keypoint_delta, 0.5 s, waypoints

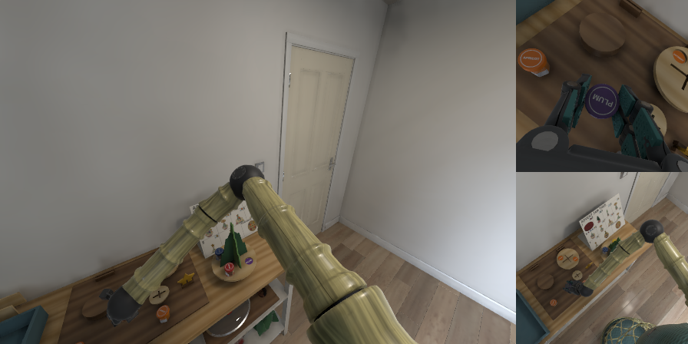R -493 720 375, -51 80 31, 52 0 85, 42. Camera 828, 0 40 92, 100 0 0

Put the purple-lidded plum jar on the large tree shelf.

R619371556508499517500499496
